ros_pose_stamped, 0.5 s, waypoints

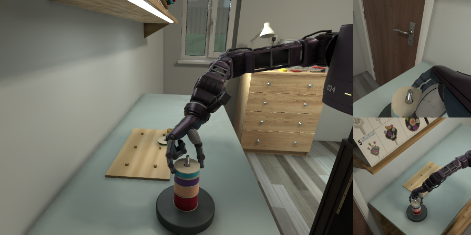R 553 161 127, -16 52 -84, 95 30 1, 37, tips 11 4 104, 12 70 105, 5 38 53, -9 36 47, -18 35 42. Base. Camera 592 550 397, -4 -93 -37, -100 3 2
pose: {position: {x: 0.5529, y: 0.1609, z: 0.1269}, orientation: {x: -0.566, y: -0.774, z: -0.170, w: 0.228}}
gripper: {position: 0.0368}
thumb: {thumb_x: 0.0109, thumb_y: 0.0043, thumb_z: 0.1043}
index: {index_x: 0.0123, index_y: 0.0696, index_z: 0.1053}
middle: {middle_x: 0.0053, middle_y: 0.0379, middle_z: 0.0531}
ring: {ring_x: -0.0089, ring_y: 0.0360, ring_z: 0.0466}
little: {little_x: -0.0183, little_y: 0.0351, little_z: 0.0424}
base: {forward: 0.0000, left: 0.0000, turn_left: 0.000}

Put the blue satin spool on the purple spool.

pose: {position: {x: 0.5525, y: 0.1591, z: 0.1587}, orientation: {x: -0.605, y: -0.743, z: -0.181, w: 0.221}}
gripper: {position: 0.0547}
thumb: {thumb_x: 0.0119, thumb_y: -0.0056, thumb_z: 0.1043}
index: {index_x: 0.0123, index_y: 0.0842, index_z: 0.1054}
middle: {middle_x: 0.0053, middle_y: 0.0377, middle_z: 0.0585}
ring: {ring_x: -0.0088, ring_y: 0.0343, ring_z: 0.0514}
little: {little_x: -0.0179, little_y: 0.0334, little_z: 0.0467}
base: {forward: -0.0002, left: 0.0002, turn_left: 0.000}
